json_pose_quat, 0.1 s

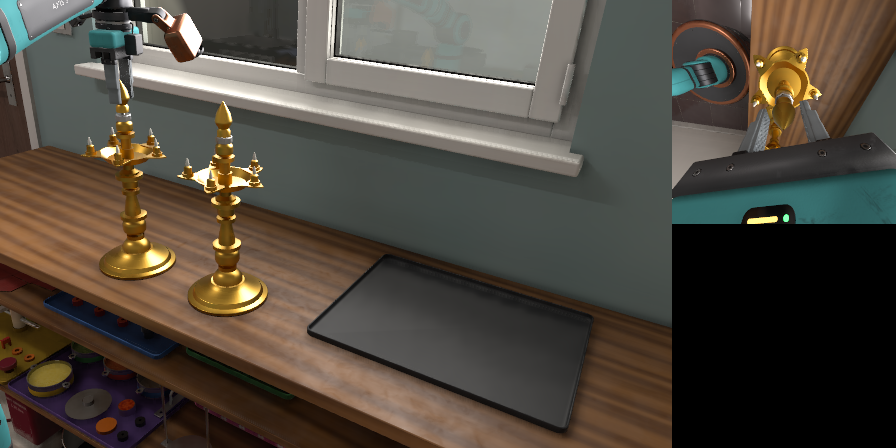R 545 -34 368, 0 0 -100, 100 4 0, 44. Base. Camera -474 -572 622, 90 9 -42, 13 -99 6
{"arm": {"position": [0.545, -0.034, 0.368], "rotation": [0.000, -0.693, -0.721, 0.003], "gripper": 0.044}, "base": [0.000, 0.000, 0.000]}

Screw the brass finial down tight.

{"arm": {"rotation": [-0.003, -0.458, -0.889, 0.000]}}
